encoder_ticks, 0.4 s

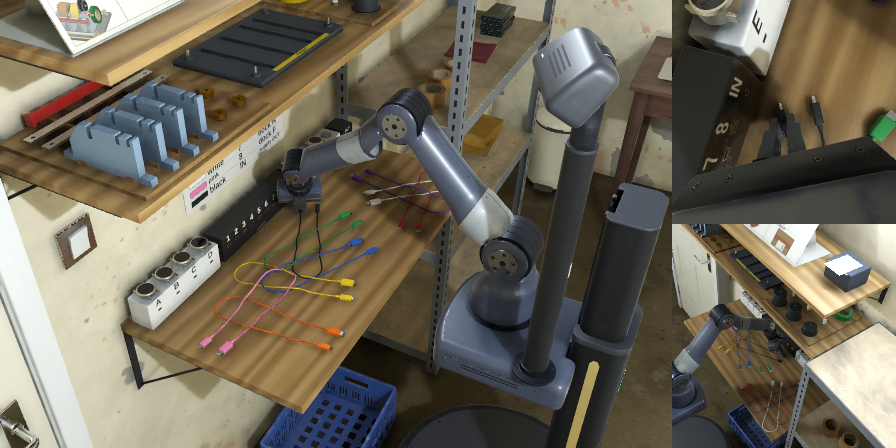R joints 0 51 71 -33 47 78, 653 -89 936, 26 -40 -88, -84 -54 0, 11. Torso joints 528. Base. Camera -216 1256 2085, 39 -69 -60, -88 -48 -1
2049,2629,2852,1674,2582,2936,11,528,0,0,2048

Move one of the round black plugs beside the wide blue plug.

2048,2605,2851,1685,2605,2921,0,528,0,0,2048
